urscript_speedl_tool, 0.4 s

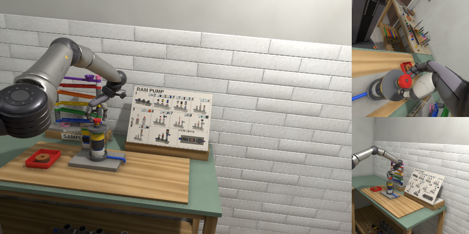R -313 384 947, 0 100 1, -89 0 -46, 39, tips 13 14 104, 20 65 105, 5 65 105, -8 34 55. Base. Camera 611, 3 34 94, 100 -9 0

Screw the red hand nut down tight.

speedl(in_tool([0.001, -0.001, 0.001, 0.00, 0.00, -2.24]), a=5)
rq_move(133)
set_thumb([0.000, 0.000, 0.000])
set_index([0.000, 0.000, 0.000])
set_middle([0.000, 0.000, 0.000])
set_ring([0.000, 0.000, 0.000])
set_base([0.000, 0.000, 0.000])
